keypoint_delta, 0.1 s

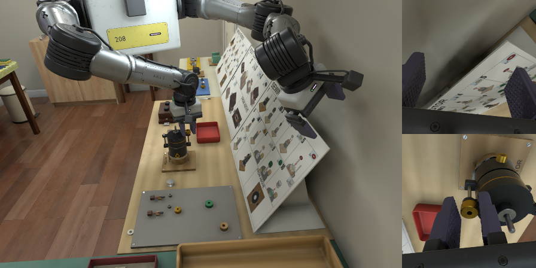R -70 478 796, 0 100 0, -95 0 -32, 24. L 242 284 517, 60 79 13, -65 57 -50, 94. Base. Camera 1415, -3 53 85, 100 5 0

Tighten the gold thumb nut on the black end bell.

R500499500487501520513501481 L500500500 B500500500
